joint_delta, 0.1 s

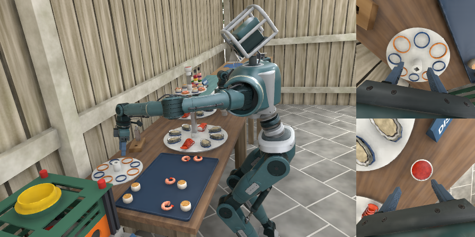R joints 83 99 -91 135 -95 82 -100, 276 -377 869, 1 1 -100, -70 -71 -2, 78. L joints 96 45 -106 65 -91 74 -118, 602 387 880, 16 12 -98, -66 75 -1, 60. Torso joints 335. Base. Camera -142 1332 1446, 39 -85 -35, -92 -38 -10

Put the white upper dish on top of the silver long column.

R500501500500500500500500 L468466508383515485449500
